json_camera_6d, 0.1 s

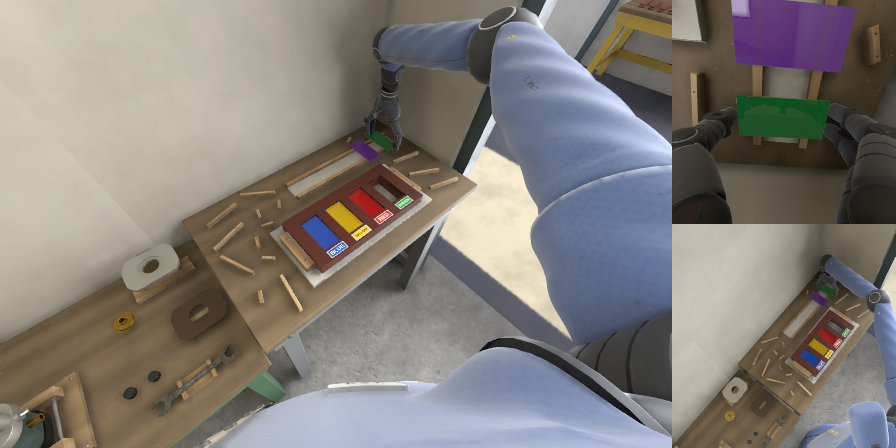R 184 -339 1142, 0 59 80, -65 -61 45, 117, tips 0 -72 177, 15 67 178, -15 67 178. Base. Head -13 53. Camera 743, 0 -60 -80
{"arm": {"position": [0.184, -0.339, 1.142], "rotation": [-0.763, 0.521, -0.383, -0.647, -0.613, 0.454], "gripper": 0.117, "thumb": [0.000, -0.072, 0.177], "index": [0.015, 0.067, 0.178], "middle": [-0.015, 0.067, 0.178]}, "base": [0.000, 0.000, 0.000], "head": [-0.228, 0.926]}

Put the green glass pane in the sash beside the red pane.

{"arm": {"position": [0.184, -0.339, 1.141], "rotation": [-0.763, 0.521, -0.383, -0.647, -0.612, 0.455], "gripper": 0.100, "thumb": [0.000, -0.064, 0.178], "index": [0.015, 0.061, 0.179], "middle": [-0.015, 0.060, 0.179]}, "base": [0.000, 0.000, 0.000], "head": [-0.228, 0.924]}
